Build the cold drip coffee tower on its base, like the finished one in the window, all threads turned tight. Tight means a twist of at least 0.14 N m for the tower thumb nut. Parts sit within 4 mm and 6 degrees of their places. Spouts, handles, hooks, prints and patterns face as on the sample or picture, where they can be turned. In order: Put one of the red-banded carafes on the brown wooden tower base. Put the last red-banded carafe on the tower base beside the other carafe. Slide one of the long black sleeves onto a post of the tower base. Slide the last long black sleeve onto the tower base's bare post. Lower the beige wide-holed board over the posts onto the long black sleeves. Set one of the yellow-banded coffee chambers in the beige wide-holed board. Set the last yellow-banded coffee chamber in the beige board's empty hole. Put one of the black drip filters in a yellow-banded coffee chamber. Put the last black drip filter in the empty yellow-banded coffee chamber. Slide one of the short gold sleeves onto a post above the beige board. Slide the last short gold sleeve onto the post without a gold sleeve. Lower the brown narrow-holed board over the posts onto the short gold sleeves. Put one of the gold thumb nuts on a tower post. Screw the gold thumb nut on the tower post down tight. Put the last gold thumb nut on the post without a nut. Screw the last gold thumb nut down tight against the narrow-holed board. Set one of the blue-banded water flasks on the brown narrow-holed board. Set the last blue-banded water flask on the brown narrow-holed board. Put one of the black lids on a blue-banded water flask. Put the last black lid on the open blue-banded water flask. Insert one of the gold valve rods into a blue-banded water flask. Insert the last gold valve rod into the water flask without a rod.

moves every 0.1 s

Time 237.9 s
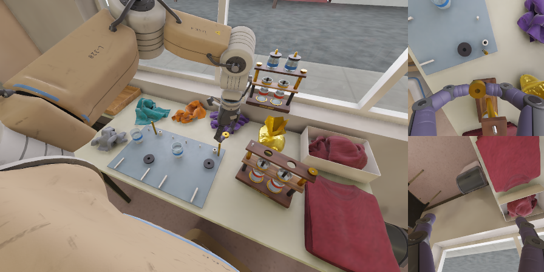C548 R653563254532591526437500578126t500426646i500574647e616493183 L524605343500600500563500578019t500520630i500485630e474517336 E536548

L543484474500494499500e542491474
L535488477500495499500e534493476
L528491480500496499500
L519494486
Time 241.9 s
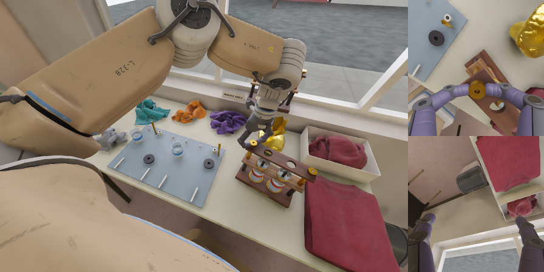C548 R653563254532591526437500578126t500426646i500574647e616493183 L545607335500600500597500524018t500519629i500485630e494516322 E536548

L498499500500551500500e503499497
L498499500500552500500
L498500501500551500500e501503500
L499499500500552500500e502505500
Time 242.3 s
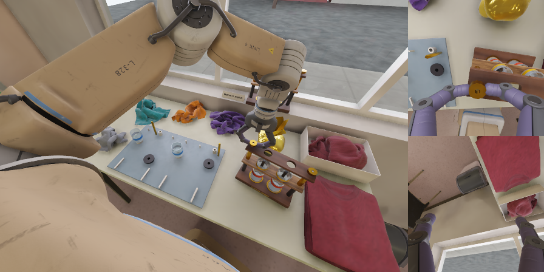C548 R653563254532591526437500578126t500426646i500574647e616493183 L545607336500600500587501451018t500519629i500485630e494515321 E536548

L499499500500551500500
L499499500500550500500e502503499
L499499500500552500500
L499500500499551500500
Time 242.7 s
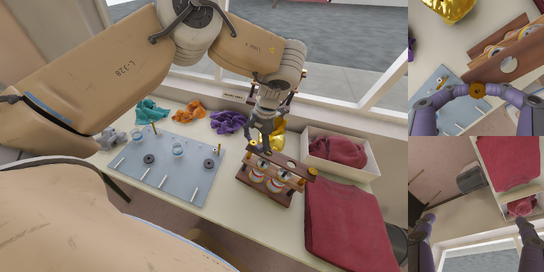C548 R653563254532591526437500578126t500426646i500574647e616493183 L545607336500600500533500405018t500519629i500485631e494515321 E536548

L499499500500548500500t500492496i500514493
L499499500500532500500t500497499i500505498
L498500500500510500500t500501500i500499500
L498499500500482499500t500503500i500497500
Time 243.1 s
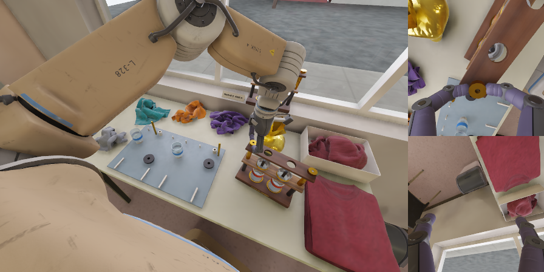C548 R653563254532591526437500578126t500426646i500574647e616493183 L545607336500600501499501400021t500521630i500484631e495513319 E536548

L498499499500459499500t500505500i500495500
L498499499500447500500t500507500i500491500
L499498499500445500500t500505500
L498497499500445500500t500500501i500495499
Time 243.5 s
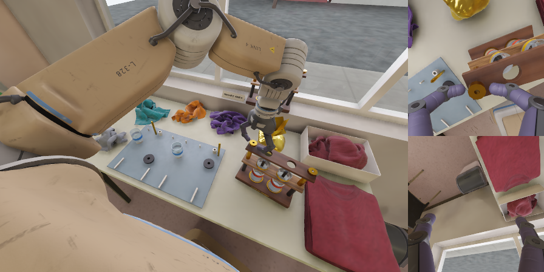C548 R653563254532591526437500578126t500426646i500574647e616493183 L545607336500600500567500426035t500528630i500476631e494516321 E536548

L498497499500445500500t500498500
L498498499500446500500i500501500
L498498499500446500500t500499500
L498498499500447500500i500501500e502506500
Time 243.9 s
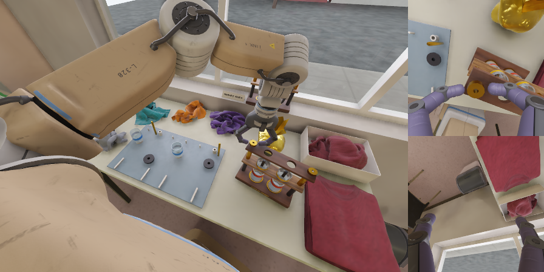C548 R653563254532591526437500578126t500426646i500574647e616493183 L545606336500600500600500495033t500525630i500476631e494520323 E536548

L498498499500446500500e502502499
L498498499501446500500e502500498
L498498499501446500500e502500498
L498498499500446500500e502500498
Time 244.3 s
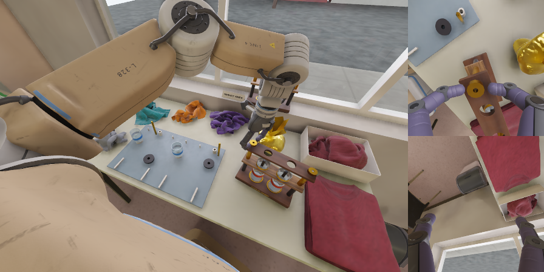C548 R653563254532591526437500578126t500426646i500574647e616493183 L545606335500600501574500567033t500525630i500476630e494520323 E536548

L498497499500446499500
L498498499500446500500e502503499
L498499499500446500500e503500497
L499498499500445500500e502497497
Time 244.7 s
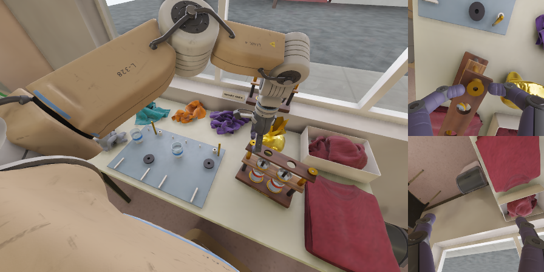C548 R653563254532591526437500578126t500426646i500574647e616493183 L545606335500600500505500600033t500525630i500476630e494520323 E536548

L498498499500445500500
L498498499500446500500e502503499
L498499499500446500500e502500498
L498499500500445499500e502499498
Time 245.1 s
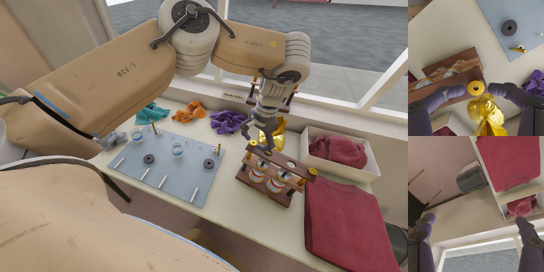C548 R653563254532591526437500578126t500426646i500574647e616493183 L545605335499600500434499575033t500525630i500476630e494520323 E536548

L498499499500444499500
L498499499500444499500e502503499
L497499500500445500500e503500497
L498498500500446500500e503499497
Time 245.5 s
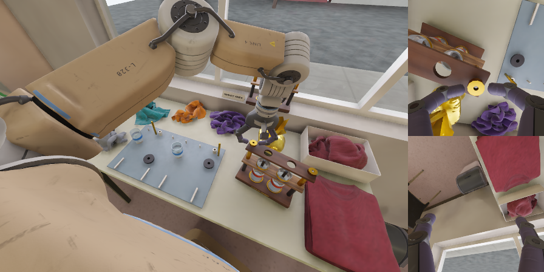C548 R653563254532591526437500578126t500426646i500574647e616493183 L545605335500600500400500506033t500525630i500476630e494520323 E536548

L498498499500445500500t500494500i500505500e502500498
L498499499500446500500t500490500e502503499
L498499499500449499500t500496500e502503499
L498499500500465499500t500503500i500505501
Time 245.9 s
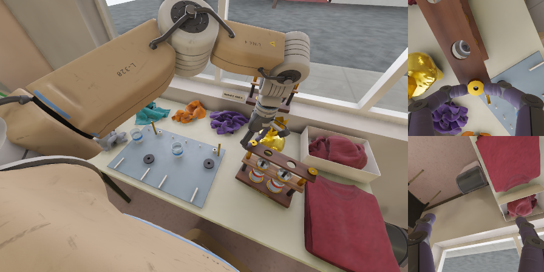C548 R653563254532591526437500578126t500426646i500574647e616493183 L545605335500600500422500437022t500519631i500481630e494520323 E536548

L498499500500485500500i500505500
Lt500499499i500503499
Lt500493497i500508495
Lt500489495i500514492
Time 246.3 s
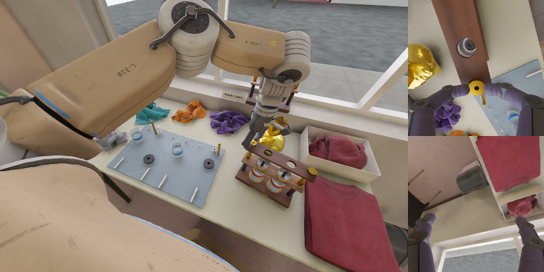C548 R653563254532591526437500578126t500426646i500574647e616493183 L545605335499600500426500433019t500519629i500484630e494520323 E536548

Lt500491495i500515491
L498499499t500490495i500516491
Li500517491
L498499499500512500500e502496497
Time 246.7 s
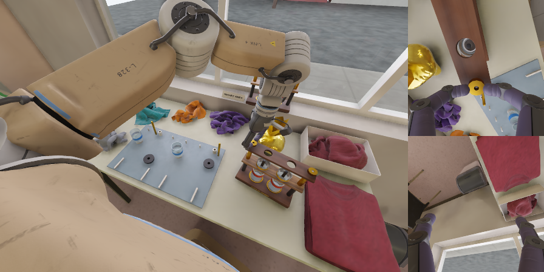C548 R653563254532591526437500578126t500426646i500574647e616493183 L545605335499600500425500434019t500518629i500483630e494520323 E536548

L499499499500532500500
L499499499500548500500
L499499499500553499500
L499499499500554500500
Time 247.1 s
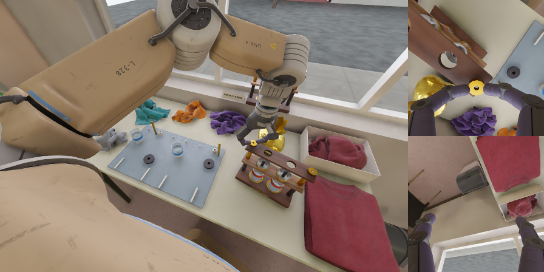C548 R653563254532591526437500578126t500426646i500574647e616493183 L546606335500600500400500495019t500518629i500484630e494517322 E536548

L498499499500554500500
L498499498500554500500e502498497
L498499498500555500500
L498499498500555500500e503502498
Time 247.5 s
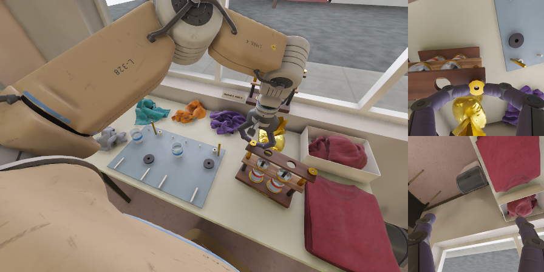C548 R653563254532591526437500578126t500426646i500574647e616493183 L545605335500600500425500566018t500519629i500484630e494514320 E536548

L498499498500554500500
L498499499500555500500e502504500
L498499499500554500500
L498499499500555500500e503504499
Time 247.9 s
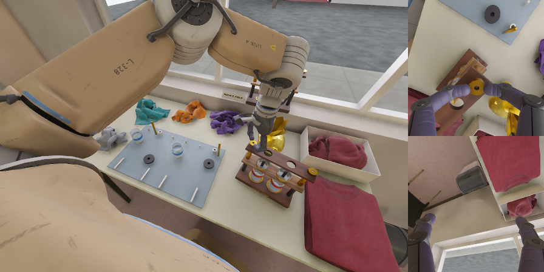C548 R653563254532591526437500578126t500426646i500574647e616493183 L545606335500600500495500600018t500519630i500484630e494514321 E536548

L498499499500554500500e502504500
L498499499500554500500
L498499499500554500500e502502499
L498499499500554500500e502504500
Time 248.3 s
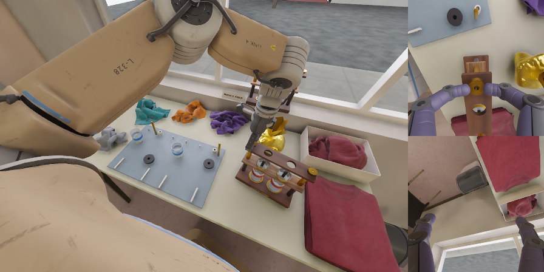C548 R653563254532591526437500578126t500426646i500574647e616493183 L545605335500600500566500575018t500519629i500484630e494514321 E536548

L498499499500554500500
L498499499500555500500e502500498
L498499499500555500500e503504499
L498499499500555500500e501505501
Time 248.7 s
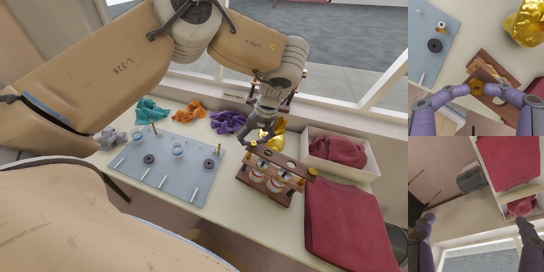C548 R653563254532591526437500578126t500426646i500574647e616493183 L545605335500600500600500505018t500519629i500484630e494514321 E536548

L498499499500554500500e502504500
L498499499500554500500
L498499499500554500500e503503499
L498499499500554500500
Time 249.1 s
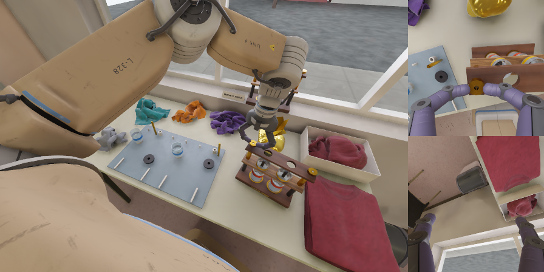C548 R653563254532591526437500578126t500426646i500574647e616493183 L545606335500600500574500433018t500518629i500484630e494514321 E536548

L498499499500554500500e502503499
L498499499500554500500
L499499499500555500500
L498499499500543500500t500495498i500509496
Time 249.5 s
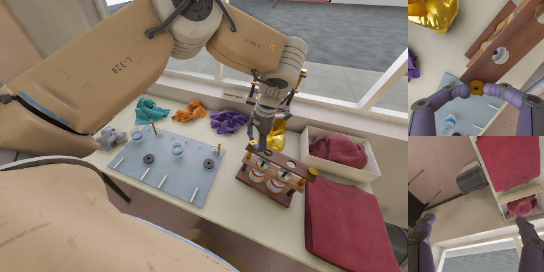C548 R653563254532591526437500578126t500426646i500574647e616493183 L545605335500600501507501400018t500518629i500484630e494512320 E536548

L498499499500522500500t500501500i500501500
L498499499500496500500t500502500i500498500
L499499498500469500500t500505500i500496500
L499500499500452500500
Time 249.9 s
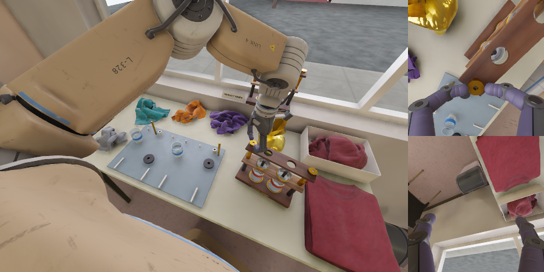C548 R653563254532591526437500578126t500426646i500574647e616493183 L545605335500600500524500403025t500522630i500480631e494512320 E536548

L499499499500445500500t500502500i500498500
L498499499500445500500
L498499500500446500500
L498499500500446499500i500499500
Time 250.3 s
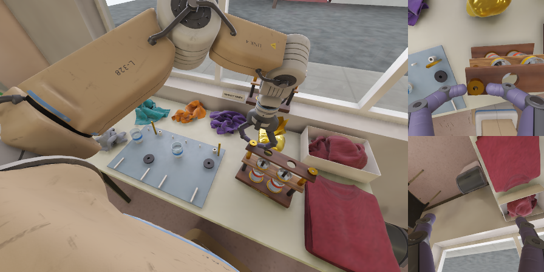C548 R653563254532591526437500578126t500426646i500574647e616493183 L545605335500600500586500448027t500523630i500479631e494517322 E536548

L498499499500447500500
L498499499500446500500
L498499499500446500500e503504499
L498499500501446500500
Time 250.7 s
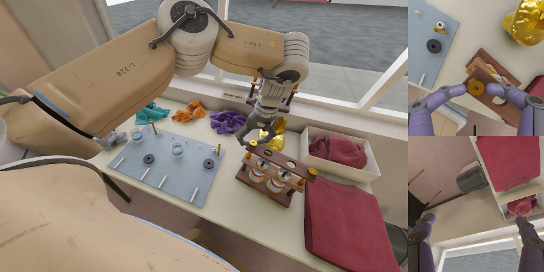C548 R653563254532591526437500578126t500426646i500574647e616493183 L545606335500600500597500524028t500523630i500478631e494520323 E536548

L498498499501445500500e504502497
L498499499500446500500e502501498
L498498499500445500500e502500498
L498499499500446500500e502500498
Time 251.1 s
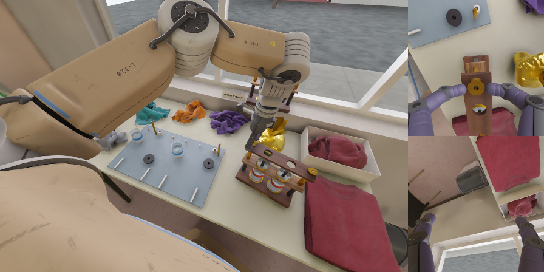C548 R653563254532591526437500578126t500426646i500574647e616493183 L545605335500600500552500585028t500523630i500478631e494520323 E536548

L498499499500445500500e502500498
L498499500500446500500e502500498
L498499500500445499500
L498499499500445499500e502502499
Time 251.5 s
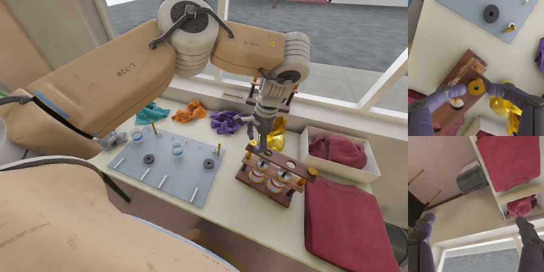C548 R653563254532591526437500578126t500426646i500574647e616493183 L545606335500600500477500597028t500523630i500478631e494520323 E536548

L498499499500444500500e502500498
L498498499500446500500e503500497
L498499499500445500500e503503498
L498499500500446500500e502503499
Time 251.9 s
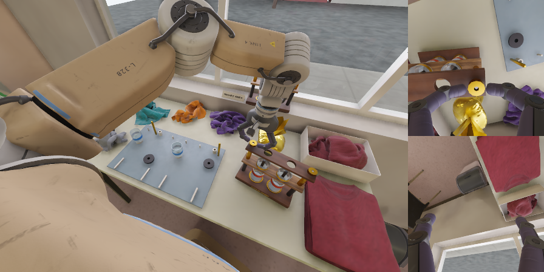C548 R653563254532591526437500578126t500426646i500574647e616493183 L545605335500600500415500553028t500523630i500478631e494520323 E536548

L498499500500445500500e502500498
L498499500500445500500e502500498
L498499499500445499500e502502499
L498499499500445499500t500495501i500505500e501503500
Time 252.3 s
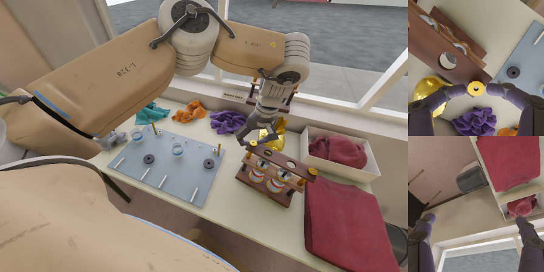C548 R653563254532591526437500578126t500426646i500574647e616493183 L545606335500600500403500477028t500523630i500478631e494520323 E536548

L498499499500446500500e502503499
L498499499500456500500i500505500
L498499499500476500500t500500499i500503498
L498499500500492500500t500496497i500509495
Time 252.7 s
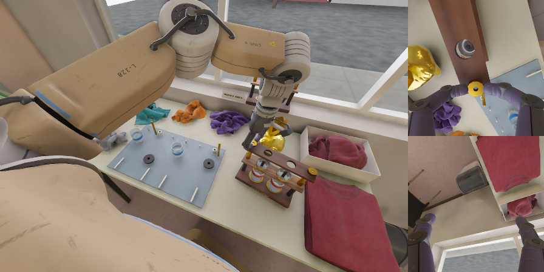C548 R653563254532591526437500578126t500426646i500574647e616493183 L545606335500600500426500433021t500519630i500481631e494521323 E536548

Lt500492495i500515491
Lt500491495i500516491
Lt500490495i500517492
hold
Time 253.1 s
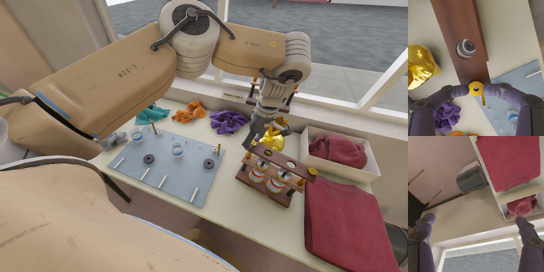C548 R652563254532591526437500578126t500426646i500574647e616493183 L545606335499600500426500432019t500518630i500483630e494521323 E536548

L497498499500512499500
L497499499500532499500i500517491e501493497
L497499499500548500500t500490494
L497499499500555500500
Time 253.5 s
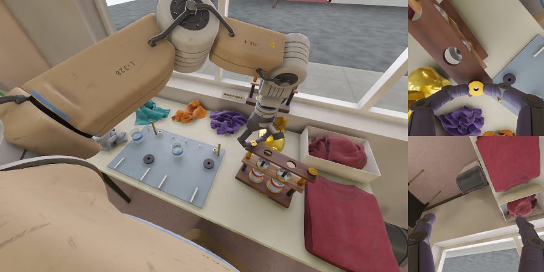C548 R652563254532591526437500578126t500426646i500574647e616493183 L545606335500600500403500475019t500518630i500483631e494518323 E536548

L498499499500554500500
L498499499500554500500
L498499499500554500500
L498499499500555500500e502498497
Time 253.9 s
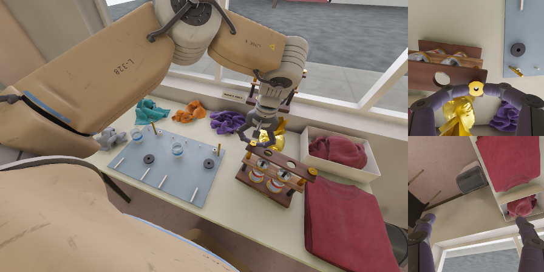C548 R653563254532591526437500578126t500426646i500574647e616493183 L545606335500600500414500551019t500518630i500483631e494515321 E536548

L498499499500555500500e502502499
L498499499500554500500
L498499499500555500500e502501498
L498499499500554500500e502503499
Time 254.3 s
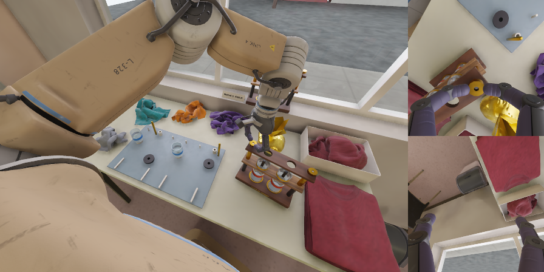C548 R653563254532591526437500578126t500426646i500574647e616493183 L545606335500600500475500597019t500518630i500483631e494514321 E536548

L498499499500554500500e501503500
L498499499500555500500e503504499
L498499499500555500500
L498499499500554500500e502502499
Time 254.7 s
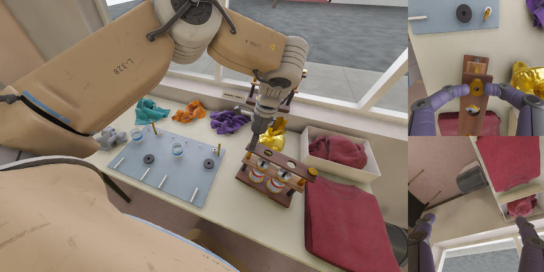C548 R653563254532591526437500578126t500426646i500574647e616493183 L545606335500600500551500586019t500519630i500483631e494514321 E536548

L498499499500554500500e501503500
L498499499500554500500e501503500
L498499499500554500500e502502499
L498499499500555500500
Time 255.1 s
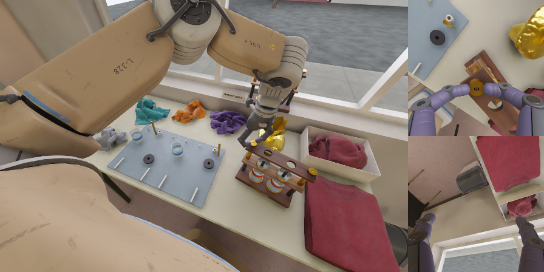C548 R653563254532591526437500578126t500426646i500574647e616493183 L545606335500600500597500526019t500519630i500483631e494514321 E536548

L498499499500555500500e503504499
L498499499500555500500
L498499499500554500500e502502499
L498499498500555500500e503503499
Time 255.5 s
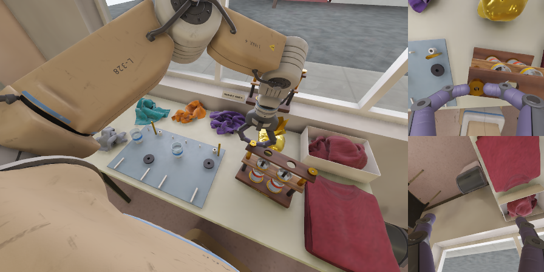C548 R653563254532591526437500578126t500426646i500574647e616493183 L545606335500600500586500449019t500519630i500483631e494514321 E536548

L498499498500555500500e502504500
L498499498500554500500
L498499498500554500500
L498499498500554500500
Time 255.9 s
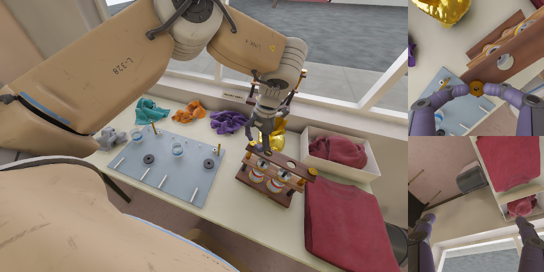C548 R652563254532591526437500578126t500426646i500574647e616493183 L545606335500600500525500403019t500518630i500483631e494513320 E536548

L498499498500543500500t500495497i500508496
L498499499500524500500t500501500i500501500
L497499499500496500500t500503500i500498500
L497499499500469500500t500505500i500496500
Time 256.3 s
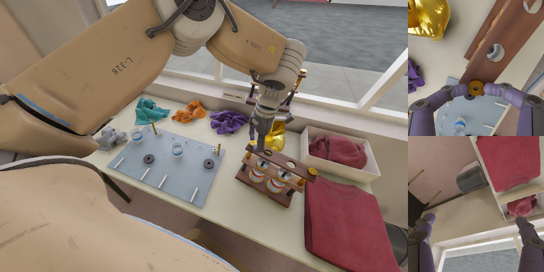C548 R653563254532591526437500578126t500426646i500574647e616493183 L545606335500600501506501400022t500520630i500481631e494511319 E536548

L498499499500451500500
L498499499500446500500t500502500
L498499500500445500500i500499500
L498499500500446499500i500499500
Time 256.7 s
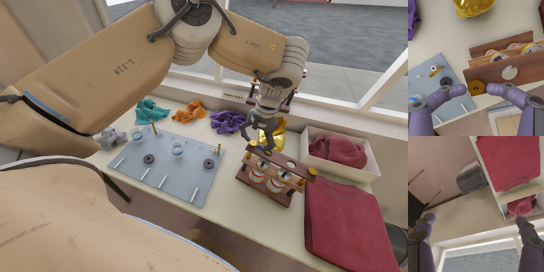C548 R653563254532591526437500578126t500426646i500574647e616493183 L545606335500600500573500432028t500523630i500479631e494515321 E536548

L498499499500445499500
L498498499500445500500
L498499499500446500500
L499499500500446500500
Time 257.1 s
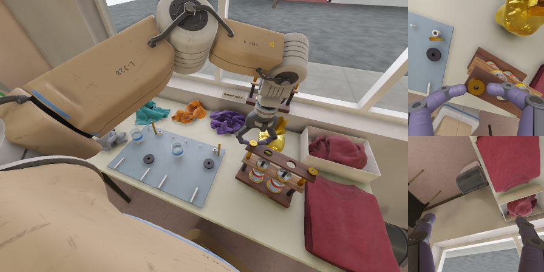C548 R653563254532591526437500578126t500426646i500574647e616493183 L545606335500600500600500505028t500523630i500478631e493519323 E536548

L498499500500445500500e504505498
L498499499500447500500e504499496
L498499499500447500500e503499497
L498499499500446500500
